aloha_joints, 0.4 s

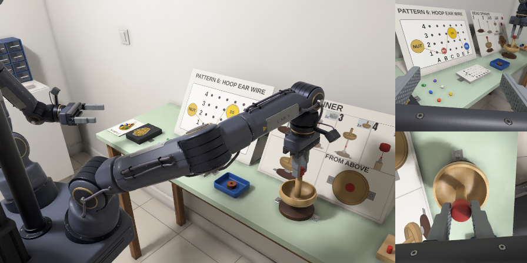R joints 75 46 73 52 -64 96 -100, 398 -646 143, 0 -1 -100, -96 30 0, 26. L joints 8 12 -16 138 88 70 23, 379 110 202, 50 -86 -7, -87 -50 2, 110. Torso joints 459. Camera -409 -814 696, 75 46 -46, 49 -87 -7
[0.145, 0.208, -0.271, 2.416, 1.536, 1.222, 0.400, 1.00, 1.313, 0.795, 1.269, 0.913, -1.111, 1.680, -1.746, 0.23, 0.459]

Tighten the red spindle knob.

[0.144, 0.203, -0.270, 2.416, 1.535, 1.221, 0.405, 1.00, 1.293, 0.758, 1.167, 0.904, -1.020, 1.645, -0.860, 0.00, 0.458]
